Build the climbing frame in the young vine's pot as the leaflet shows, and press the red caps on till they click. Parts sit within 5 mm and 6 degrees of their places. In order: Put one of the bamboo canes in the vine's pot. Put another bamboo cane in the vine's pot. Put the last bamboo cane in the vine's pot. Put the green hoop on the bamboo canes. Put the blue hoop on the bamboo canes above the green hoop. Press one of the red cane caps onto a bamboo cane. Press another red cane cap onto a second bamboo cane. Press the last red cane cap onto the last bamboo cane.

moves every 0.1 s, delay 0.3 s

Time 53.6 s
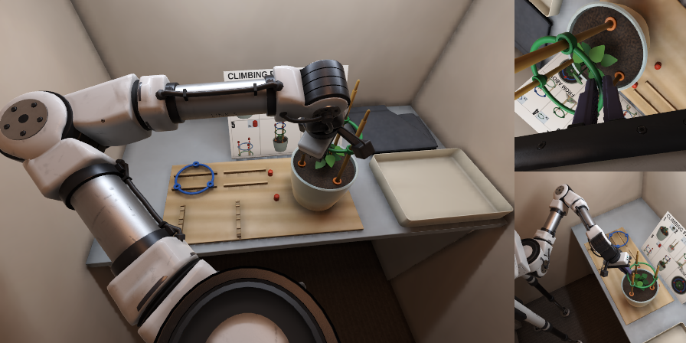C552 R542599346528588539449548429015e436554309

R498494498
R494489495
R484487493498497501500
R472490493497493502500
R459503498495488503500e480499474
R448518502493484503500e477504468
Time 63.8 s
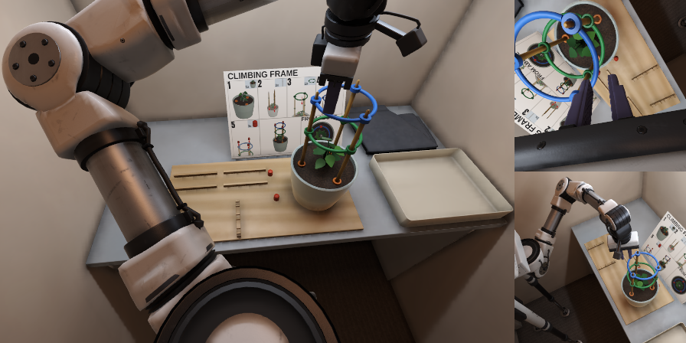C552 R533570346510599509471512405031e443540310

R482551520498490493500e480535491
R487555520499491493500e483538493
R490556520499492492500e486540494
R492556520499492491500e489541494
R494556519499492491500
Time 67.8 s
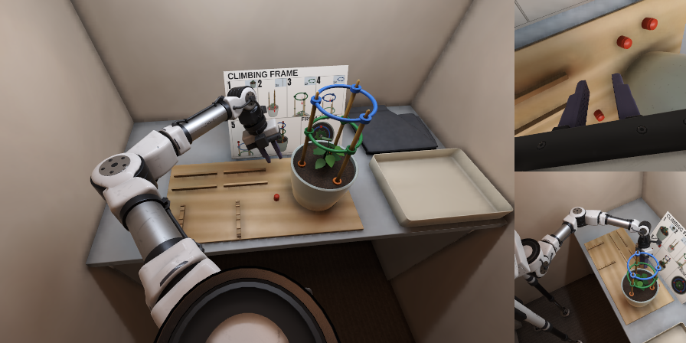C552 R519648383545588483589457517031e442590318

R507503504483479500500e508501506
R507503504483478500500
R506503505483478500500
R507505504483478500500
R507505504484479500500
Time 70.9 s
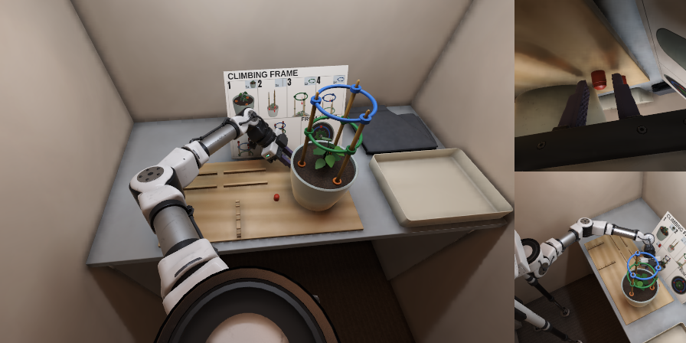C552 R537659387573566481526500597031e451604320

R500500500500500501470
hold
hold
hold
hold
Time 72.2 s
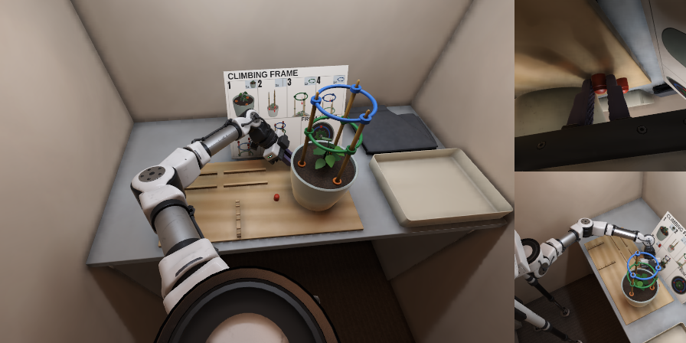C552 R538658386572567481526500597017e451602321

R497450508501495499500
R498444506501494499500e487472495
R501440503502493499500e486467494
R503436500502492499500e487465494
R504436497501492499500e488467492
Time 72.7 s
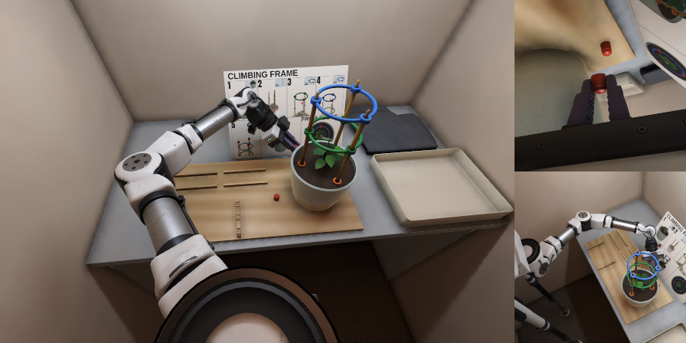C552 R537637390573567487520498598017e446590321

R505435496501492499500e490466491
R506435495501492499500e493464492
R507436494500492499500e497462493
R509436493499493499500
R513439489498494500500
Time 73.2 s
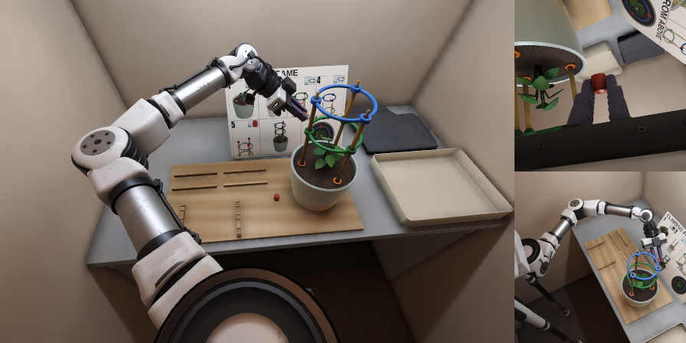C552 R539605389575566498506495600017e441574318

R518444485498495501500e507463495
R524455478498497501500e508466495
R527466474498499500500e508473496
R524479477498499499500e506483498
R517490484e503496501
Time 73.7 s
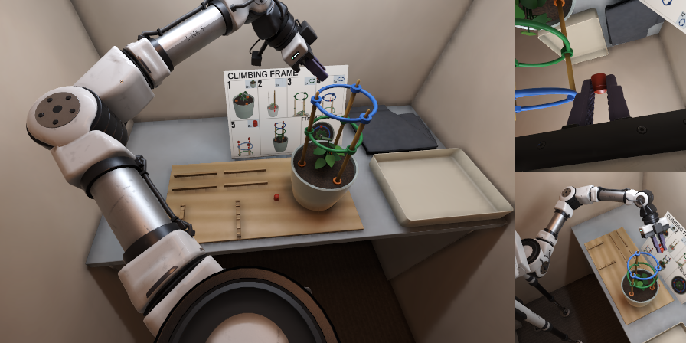C552 R546570382574567507493497600017e442550314

R508497492e501503503
hold
R500500499500501500500
hold
hold
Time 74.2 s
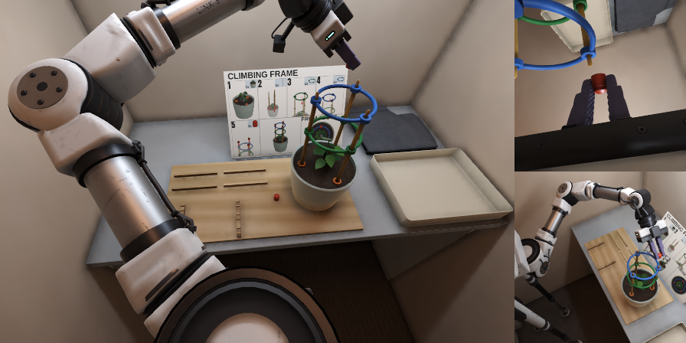C552 R555562373575566506492500600017e444547314

R504501499
R508502498
R513506496
R514509495
R510511496
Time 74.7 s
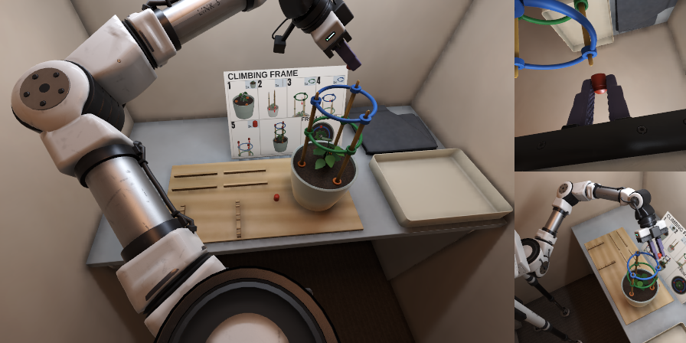C552 R556562373575566505493500600017e445547315

R505512498
R502512499
R500510500
R500508500
R500507500
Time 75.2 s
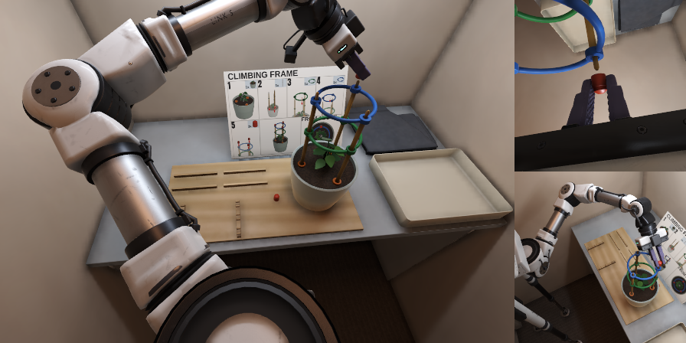C552 R561568371574566505493500600017e446548316

R500507500
R500506500
R500504500
R500504500
R500504501
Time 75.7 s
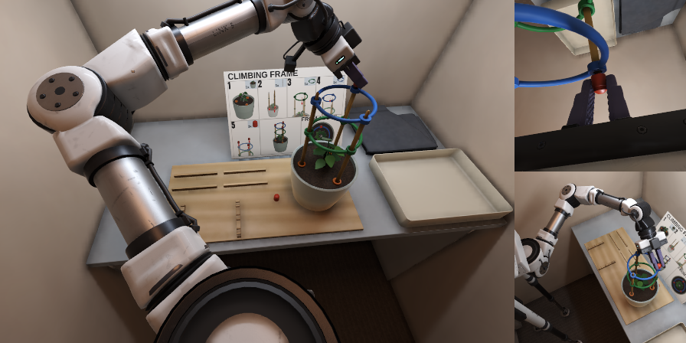C552 R561572371575566505493500600017e445550316

hold
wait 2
R500502500e500497498
R500500500500500500513e500496498
hold
hold
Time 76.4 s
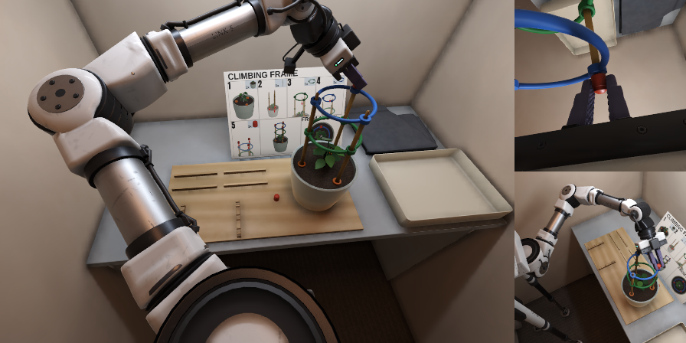C552 R561572371575566506493500600017e445550316

hold
hold
hold
hold
hold
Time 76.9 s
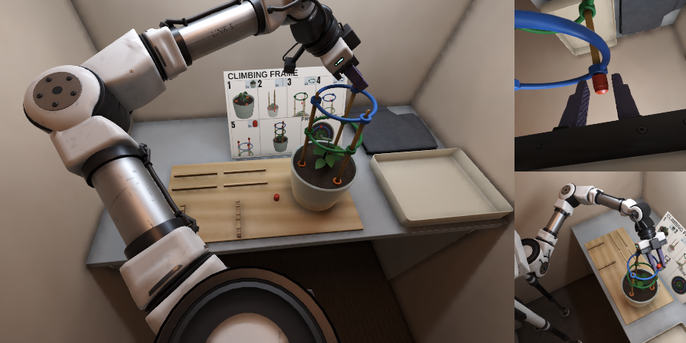C552 R561572371575566506493500600030e445549316

R499495500
R498489499
R493483497502504502500
R487481494505508504500
R479484489509513506500
R473491485512518508500
R471496483514521509500e491501492
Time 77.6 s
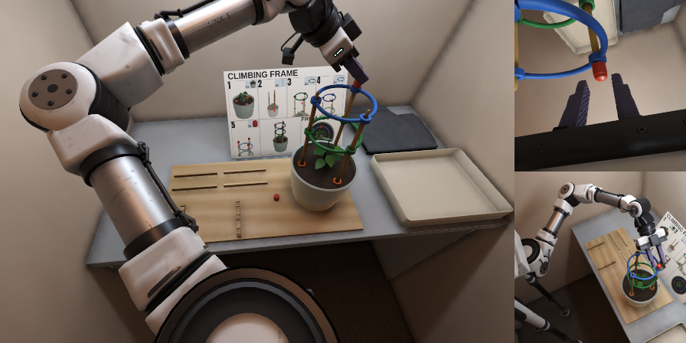C552 R559566370574567504497497600030e445548315

R471500483515523510500e492500492
R471501484515523510500e492500492
R471502484514523510500
R471504484514522511500
R472506484515522511500
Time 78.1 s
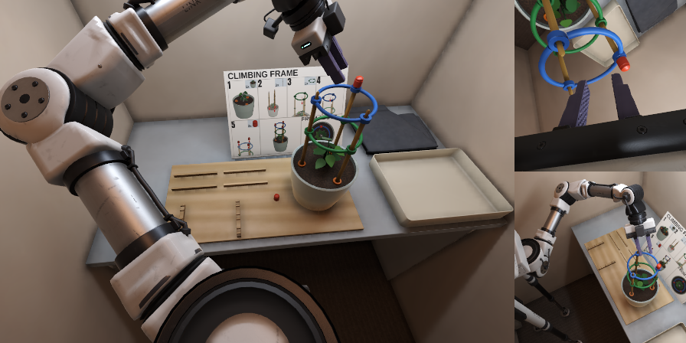C552 R543563361562579498538473589030e440548310

R472509485515522510500
R472513485516521510500e486505486
R471518485516520511500e483507482
R472524485517520511500e481513481
R474532486518519510500e479521479
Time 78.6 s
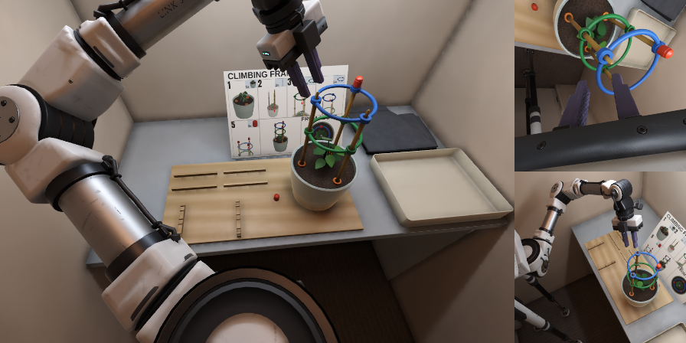C552 R529566354547588500571463560030e435550306

R475541487518518509500e478525475
R477549488518518509500
R480553490518518508500
R484555492517520508500e482543472
R488554493515521508500
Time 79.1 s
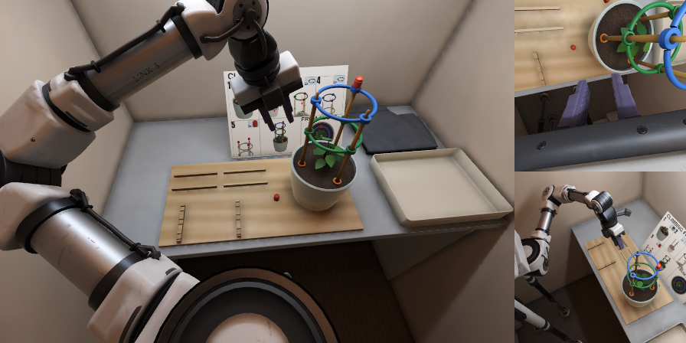C552 R513586346532593519593466513030e421563292

R493552496513522507500e492537477
R497552499511522507500e495533481
R503553503509518508500e500529493
R508553505507514507500e503524501
R511551507506509506500
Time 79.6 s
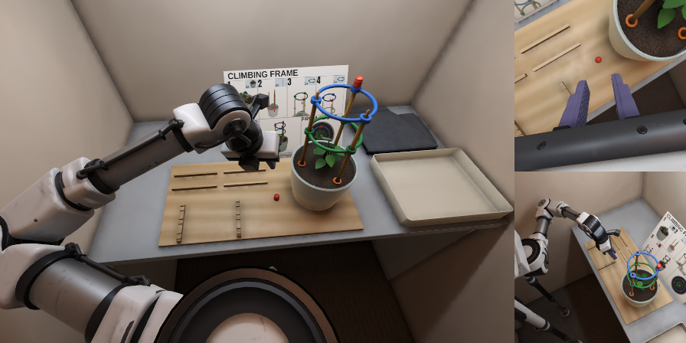C552 R508612343530590532594479472030e415581280

R512547508506506505500
R513543508505504505500
R512538507504502504500
R509528506503501503500
R506517504502500502500
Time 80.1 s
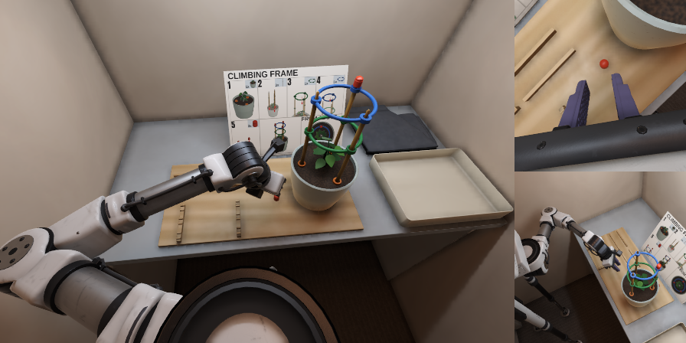C552 R514642347527588538587495451030e418597282

R503508501
hold
hold
hold
R501503502
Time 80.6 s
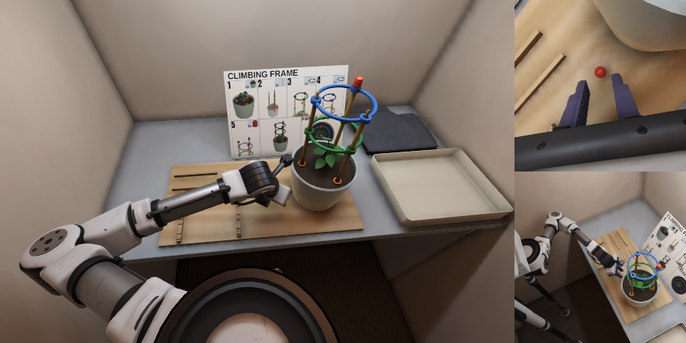C552 R516651348524588541587499450030e421602285

R502507504e502502503
R503513506e503504504
R504516507e505507505
R505516508e505509505
R505515507e505509505
R503511505e503506503
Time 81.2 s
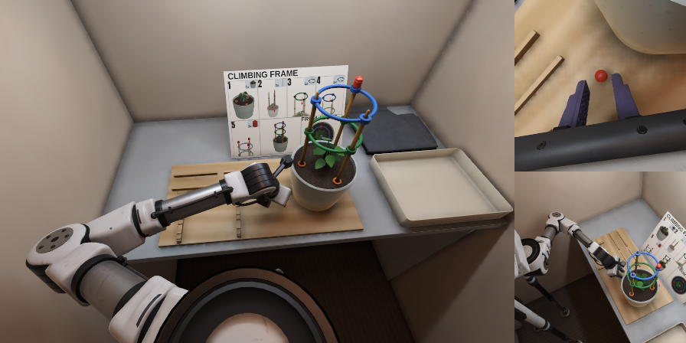C552 R518656351524588541587500450030e422604287

R501506503e501503501
Re500501500
R501501500
R500500500500500500470
R500500500
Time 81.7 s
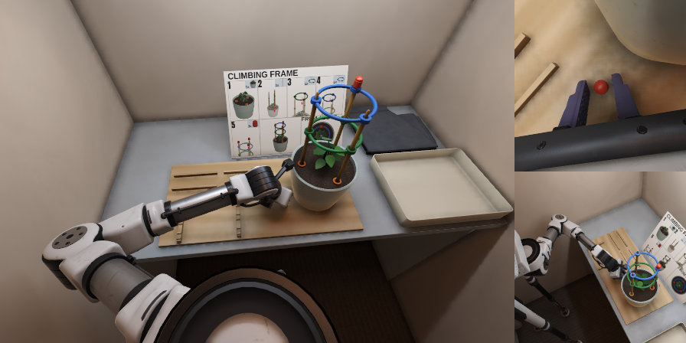C552 R519660353524588541587499450030e424607288

hold
hold
hold
hold
hold
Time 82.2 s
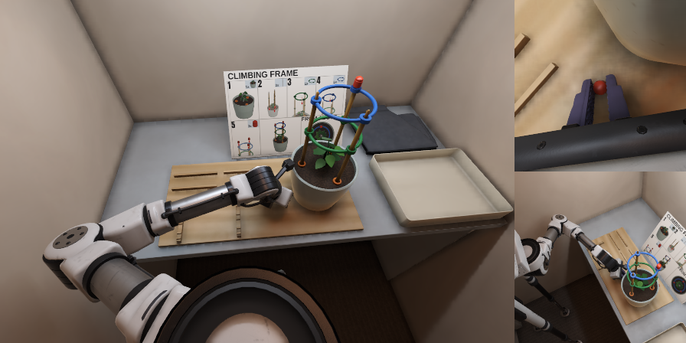C552 R519660353524588541587499450016e424607288

hold
R499495499
R497488498501501499500
R493478496503502499500
R490469493504504499500
R488460492504504499500e485475483
R489454493503504499500e486469486
R495448497500502501500e493467502
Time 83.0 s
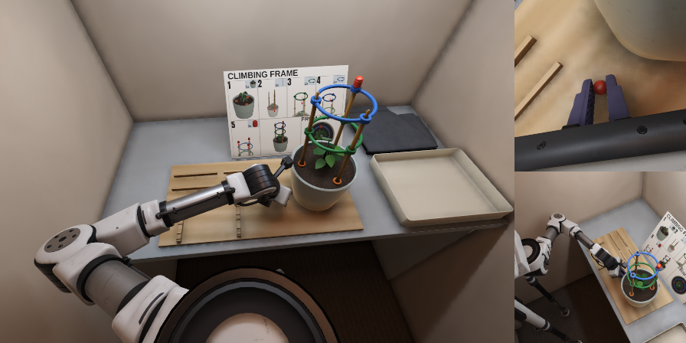C552 R518655352526587542586500449016e422605286

R501444502498499502500e501462518
R507441505496497504500
R511440506495496504500
R514440505495496504500e518455535
R515440501495496503500e520452529
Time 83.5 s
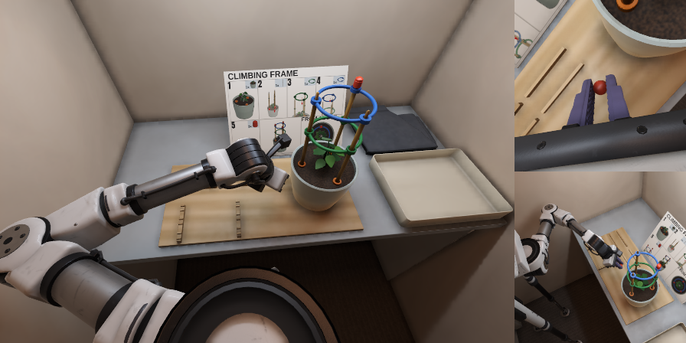C552 R514630350527586544584502445016e417588284

R517440495496497502500e520456523
R519442489497499501500e520460518
R521445483498501500500e520464514
R525448479499502499500e519466511
R531453481501502498500
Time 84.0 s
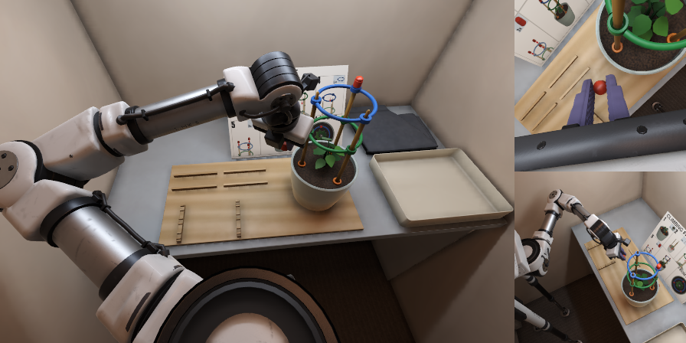C552 R522594349518591537587503451016e429560302

R537458487502502497500
R541467496503501497500
R541475504503500496500e533483522
R533485508e529496523
R521493507502500498500e520502517
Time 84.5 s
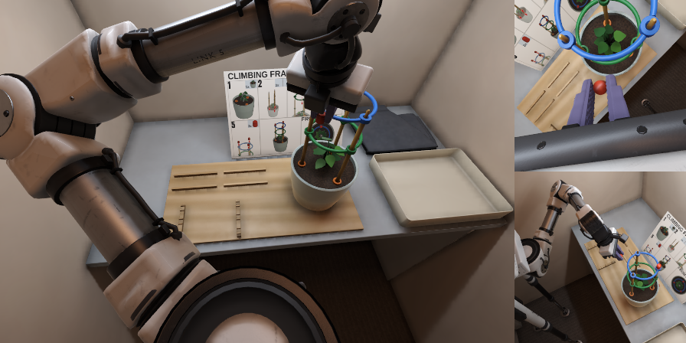C552 R536570341521591537586501448016e439545308

R510497504
R503499501
hold
R500500501
hold
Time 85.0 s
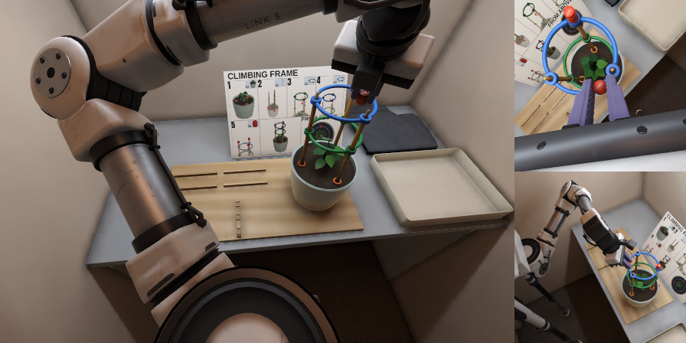C552 R551562343525588540586500448016e451541317

R504501501
R508503502
R513506504
R515509505
R511511503
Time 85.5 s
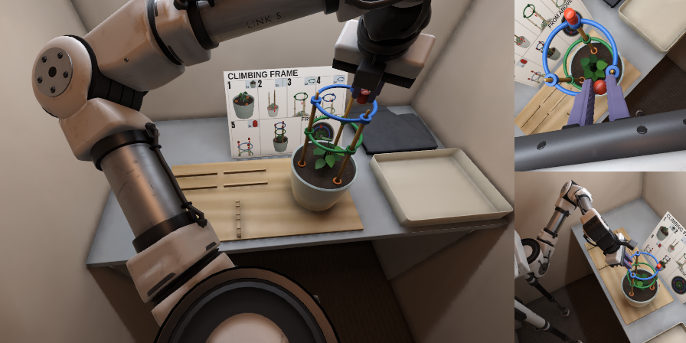C552 R552563343525588540586500448016e453541318

R505512501
R501511500
R500510501
R500508501
R500508500
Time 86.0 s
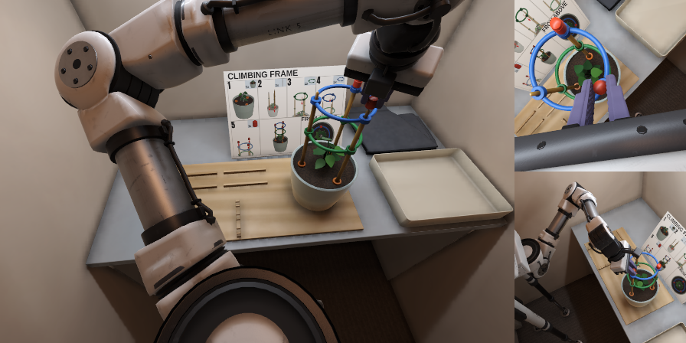C552 R557568345524588540586500448016e456542321

R500507499
R500506500
R500504500
R500504500
R500504501
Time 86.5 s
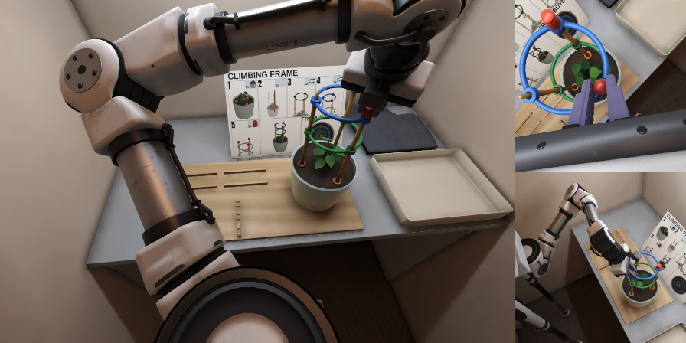C552 R557572345525588540586500448016e455544321

R500504501499500500500
hold
hold
R500502501
R500500500500500500514e499497498
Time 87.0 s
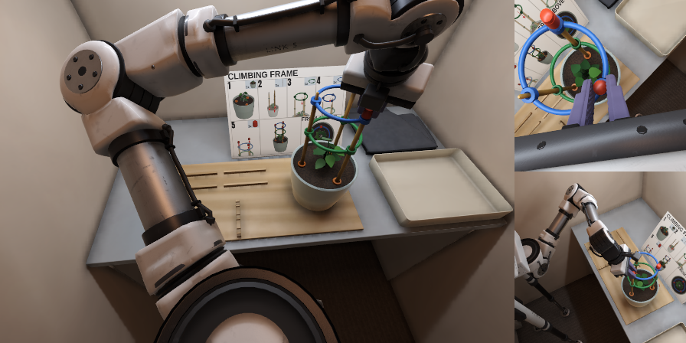C552 R557572345525588540586499448016e455544321

hold
hold
hold
hold
R500499500
hold
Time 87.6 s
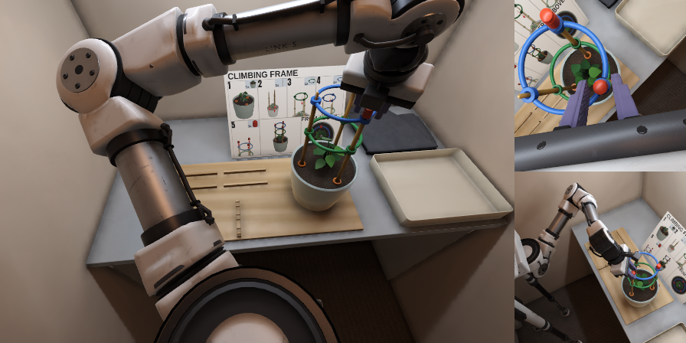C552 R557572345525588540586499448030e455544321

hold
hold
R500495500
R499490501
R498484506499498497500
R496482513497495494500
